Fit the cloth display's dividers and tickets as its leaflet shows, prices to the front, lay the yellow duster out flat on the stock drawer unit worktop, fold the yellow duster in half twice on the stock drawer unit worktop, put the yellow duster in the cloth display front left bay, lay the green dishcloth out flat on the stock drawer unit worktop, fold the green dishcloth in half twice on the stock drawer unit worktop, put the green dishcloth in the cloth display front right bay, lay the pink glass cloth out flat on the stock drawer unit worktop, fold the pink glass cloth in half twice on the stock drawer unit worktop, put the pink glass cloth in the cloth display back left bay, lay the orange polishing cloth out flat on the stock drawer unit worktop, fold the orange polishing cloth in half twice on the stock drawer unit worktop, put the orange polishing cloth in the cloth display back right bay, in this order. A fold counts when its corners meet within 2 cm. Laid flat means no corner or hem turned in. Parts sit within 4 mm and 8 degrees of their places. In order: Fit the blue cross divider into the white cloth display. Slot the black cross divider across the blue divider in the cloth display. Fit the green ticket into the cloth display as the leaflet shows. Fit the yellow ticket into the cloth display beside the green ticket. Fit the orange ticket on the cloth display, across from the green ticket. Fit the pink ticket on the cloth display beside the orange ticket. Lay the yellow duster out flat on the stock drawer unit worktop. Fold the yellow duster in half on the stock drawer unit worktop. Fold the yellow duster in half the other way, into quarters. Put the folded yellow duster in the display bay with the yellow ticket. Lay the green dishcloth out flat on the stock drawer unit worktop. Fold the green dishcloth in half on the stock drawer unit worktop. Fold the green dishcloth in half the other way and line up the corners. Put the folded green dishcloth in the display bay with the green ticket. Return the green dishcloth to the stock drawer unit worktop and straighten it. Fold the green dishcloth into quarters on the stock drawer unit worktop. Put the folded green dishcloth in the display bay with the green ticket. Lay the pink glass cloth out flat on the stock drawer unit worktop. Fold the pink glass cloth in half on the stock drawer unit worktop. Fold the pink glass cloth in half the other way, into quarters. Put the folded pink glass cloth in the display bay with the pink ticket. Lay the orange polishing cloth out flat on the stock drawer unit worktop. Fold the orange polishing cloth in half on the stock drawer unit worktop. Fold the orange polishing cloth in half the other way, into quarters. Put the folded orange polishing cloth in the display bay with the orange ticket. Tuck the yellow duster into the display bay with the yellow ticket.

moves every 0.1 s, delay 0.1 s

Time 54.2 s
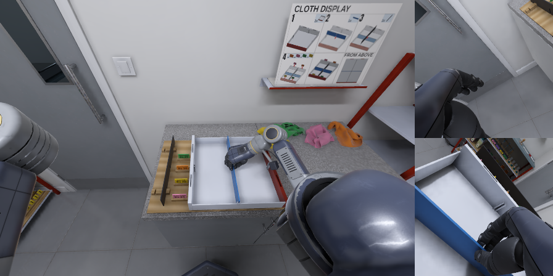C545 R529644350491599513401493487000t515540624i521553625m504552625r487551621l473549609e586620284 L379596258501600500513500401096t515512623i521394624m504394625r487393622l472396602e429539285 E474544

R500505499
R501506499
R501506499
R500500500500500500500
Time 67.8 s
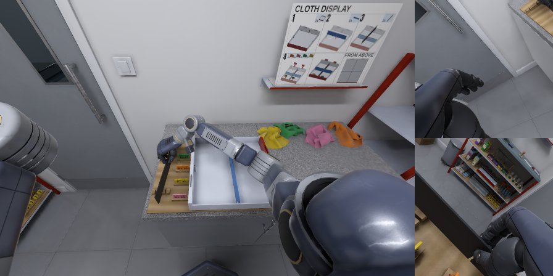C545 R454641356488599499403488480000t517539623i520554625m505550625r488546621l472549609e549607323 L379596258501600500513500401096t515512623i521394624m504394625r487393622l472396602e429539285 E474544

R501479499e501489508
R501480499
R500480499
R500481499
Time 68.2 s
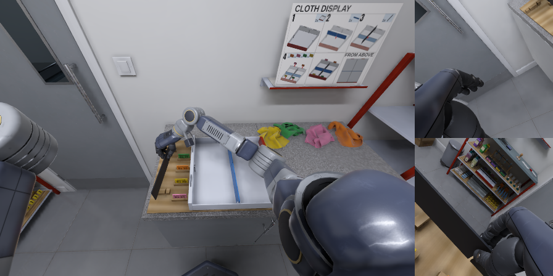C545 R454631356489599499403489480000t517539623i520554625m505550625r488546621l472549609e549602327 L379596258501600500513500401096t515512623i521394624m504394625r487393622l472396602e429539285 E474544

R500484498
R500489498
R501494499
R501498499
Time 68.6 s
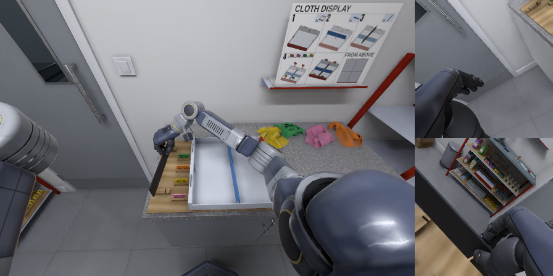C545 R454626356488599499403489480000t517539623i520554625m505550625r488546621l472549609e549600328 L379596258501600500513500401096t515512623i521394624m504394625r487393622l472396602e429539285 E474544

hold
hold
Rt501531483i499479489r500498499
R502499499
R508497498500503501500
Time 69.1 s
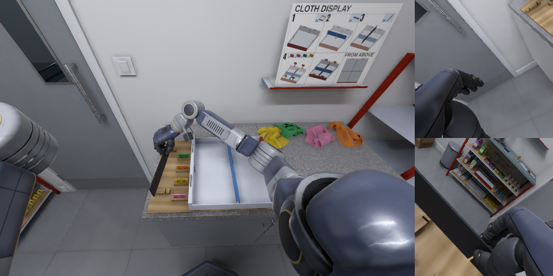C545 R455626356489599499403489480000t517539623i521554625m505550625r488546621l472549609e549600328 L379596258501600500513500401096t515512623i521394624m504394625r487393622l472396602e429539285 E474544

R516494498500506502500
R524492497499510502500
R529491496499512502500e528509487
R529493497500513502500
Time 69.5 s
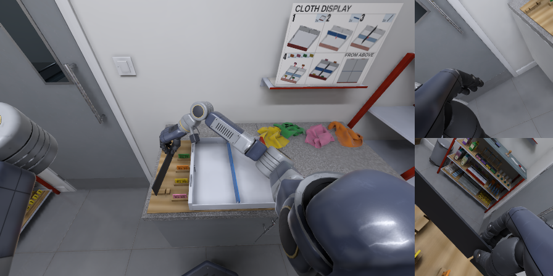C545 R464623355485599500401485493000t517540623i521554625m505550625r488546621l472549609e559604323 L379596258501600500513500401096t515512623i521394624m504394625r487393622l472396602e429539285 E474544

R526496498500513501500
R524498498500513500500
R523499499500513500500
R523499499500513500500
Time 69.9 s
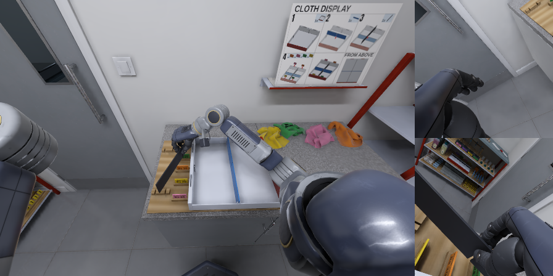C545 R473622355484599503402484511000t517540623i521554625m505550625r488546621l472549609e566608318 L379596258501600500513500401096t515512623i521394624m504394625r487393622l472396602e429539285 E474544

R523499499500513500500
R523499499500513500500
R523499498499513499500t501531484i498479490m499492496r501496498e512506485
R522500498499513499500e512505485
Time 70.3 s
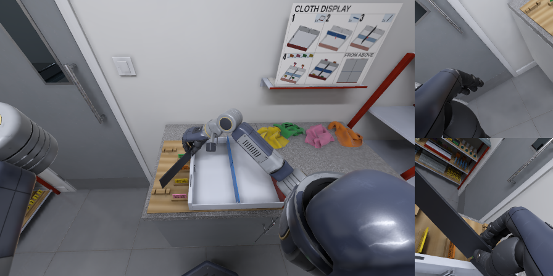C545 R485622355485599506407484533000t517540623i521554625m505550625r488546621l472549609e573613308 L379596258501600500513500401096t515512623i521394624m504394625r487393622l472396602e429539285 E474544

R522500498500513500500e510507484
R522499498500514500500
R523499498500514499500
R523500499500513499500
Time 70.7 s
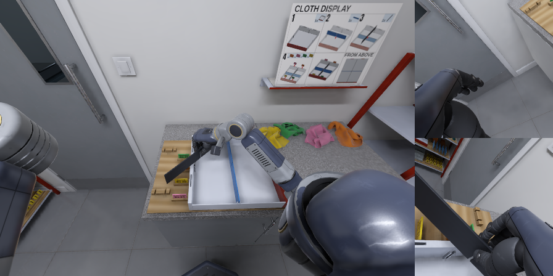C545 R494622355487599509416484552000t517539623i522554626m503550625r488546621l472549609e577617300 L379596258501600500513500401096t515512623i521394624m504394625r487393622l472396602e429539285 E474544

R522500499500513500500
R522499498500513500500
R522499498500513499500t500531484m502493496
R523499499500513499500
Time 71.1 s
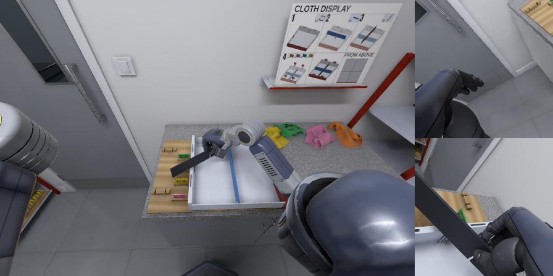C545 R504622355489599511428484568000t517539623i522554626m503550625r488546621l472549609e578621293 L379596258501600500513500401096t515512623i521394624m504394625r487393622l472396602e429539285 E474544

R523499499500513500500
R523499498500513500500
R523499498500513500500
R522499498500513499500e500504487
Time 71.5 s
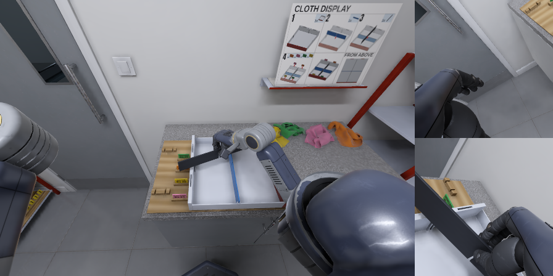C545 R513622355491599513441484579000t517539623i522554626m504550625r488546621l472549609e578624287 L379596258501600500513500401096t515512623i521394624m504394625r487393622l472396602e429539285 E474544

R522500499500513499500e499504487
R523506499500514500500e495508482
R524511499500513500500
R520510500500510500500
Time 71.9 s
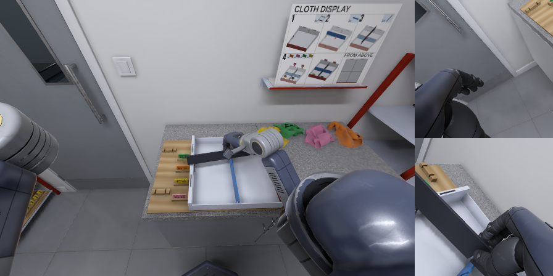C545 R525625355494599514460484590000t517539623i522554626m504550625r488546621l472549609e575628277 L379596258501600500513500401096t515512623i521394624m504394625r487393622l472396602e429539285 E474544

R513507500500507499500t499530484
R506504499
R502501499500501500500
R501499499
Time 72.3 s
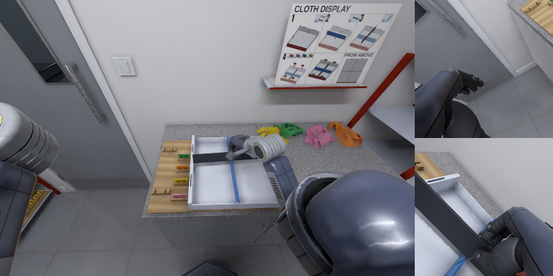C545 R528627356495599515466485593000t517539623i522554625m504550625r488546621l472549609e573630273 L379596258501600500513500401096t515512623i521394624m504394625r487393622l472396602e429539285 E474544

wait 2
R500500499
R500502500500501499500
R500504501500502499500
R499505501499503499500
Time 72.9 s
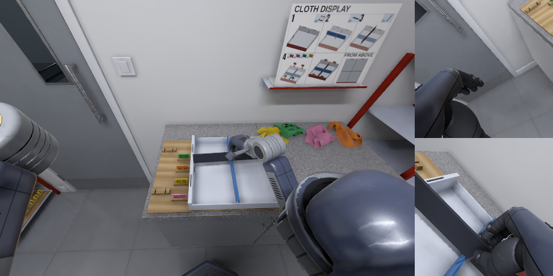C545 R528628356496599515467485593000t517539623i522554625m504550625r488546621l472549609e572630273 L379596258501600500513500401096t515512623i521394624m504394625r487393622l472396602e429539285 E474544

R499505500499503499500
R500504500500502498500
R500504500500502499500
R500502500
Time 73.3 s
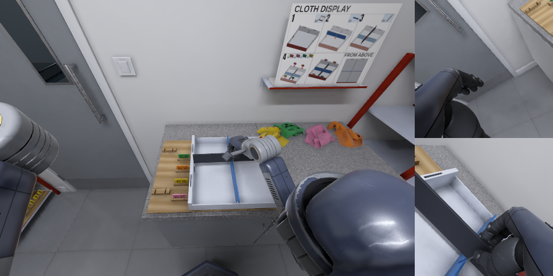C545 R528631357499599514471486595000t517539623i522554625m504550625r488546621l472549609e571631273 L379596258501600500513500401096t515512623i521394624m504394625r487393622l472396602e429539285 E474544

Rt498530485i497478489
hold
hold
hold
